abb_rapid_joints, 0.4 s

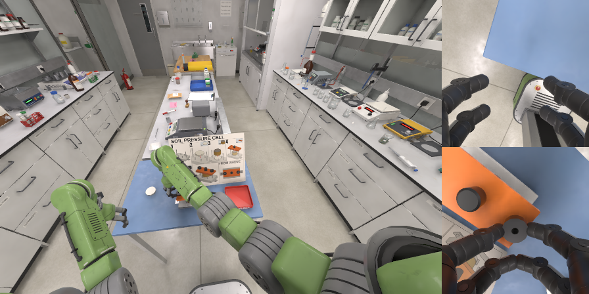R joints -38 46 11 43 136 124 46, 545 167 95, 0 0 -100, -63 78 0, 19, tips 18 -17 145, 18 18 146, -18 5 141, -18 -4 141. L joints 33 -25 77 60 121 147 -163, 399 408 108, 0 0 -100, 33 -94 0, 56, tips 18 37 147, 18 -36 146, -18 -36 146, -18 36 146. Torso joints 772. Base. Camera 116 -7 775, 73 -9 -68, -12 -99 0
T_ROB_R: MoveAbsJ [-38.2,45.7,11.3,43.0,136.4,124.3,46.0], vmax, fine, tool0;
T_ROB_R: g_MoveTo 18.8;
T_ROB_R: Set_thumb [18.1,-17.2,145.4];
T_ROB_R: Set_index [18.4,17.6,146.0];
T_ROB_R: Set_middle [-18.4,5.2,141.0];
T_ROB_R: Set_ring [-18.4,-3.8,140.6];
T_ROB_L: MoveAbsJ [33.4,-24.8,76.7,60.1,120.9,146.8,-163.4], vmax, fine, tool0;
T_ROB_L: g_MoveTo 56.5;
T_ROB_L: Set_thumb [18.4,36.6,146.6];
T_ROB_L: Set_index [18.4,-35.8,146.4];
T_ROB_L: Set_middle [-18.4,-35.8,146.4];
T_ROB_L: Set_ring [-18.4,35.8,146.4];
Set_torso [772.4];
Set_base [0.0,0.0,0.0];

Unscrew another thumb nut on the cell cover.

T_ROB_R: MoveAbsJ [-39.6,40.8,19.0,40.6,136.2,124.7,-7.3], vmax, fine, tool0;
T_ROB_R: g_MoveTo 4.3;
T_ROB_R: Set_thumb [18.2,20.1,121.9];
T_ROB_R: Set_index [18.4,-33.5,106.9];
T_ROB_R: Set_middle [-18.4,-31.7,111.9];
T_ROB_R: Set_ring [-18.4,31.7,112.5];
T_ROB_L: g_MoveTo 56.8;
T_ROB_L: Set_thumb [18.4,36.3,146.2];
T_ROB_L: Set_index [18.4,-36.2,146.5];
T_ROB_L: Set_middle [-18.4,-36.2,146.5];
T_ROB_L: Set_ring [-18.4,36.2,146.5];
Set_base [0.1,0.0,0.0];
